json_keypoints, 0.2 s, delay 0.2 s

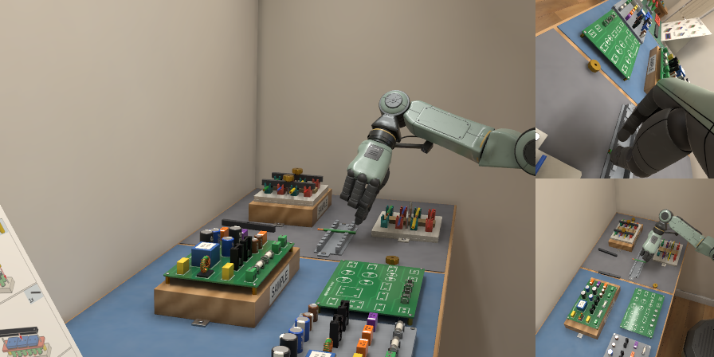R 665 -55 910, 24 -2 -97, 9 100 0, 2, tips 20 41 149, 21 72 150, 8 53 90, -13 48 80. Base. Camera 399 1483 1320, 30 -93 -21, -95 -31 2
{"arm": {"points": [635.8, -52.3, 1026.8, 664.0, -65.8, 910.4, 666.0, -43.4, 910.5], "thumb": [19.9, 40.6, 149.0], "index": [21.4, 71.8, 150.4], "middle": [8.3, 52.6, 89.7], "ring": [-13.4, 48.3, 80.1]}, "base": [0.0, 0.0, 0.000]}

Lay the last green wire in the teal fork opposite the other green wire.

{"arm": {"points": [644.6, -51.8, 1004.6, 672.7, -65.6, 888.2, 674.8, -42.8, 888.2], "thumb": [20.0, 40.3, 149.0], "index": [21.4, 72.0, 150.5], "middle": [8.3, 52.7, 89.8], "ring": [-13.4, 48.3, 80.2]}}
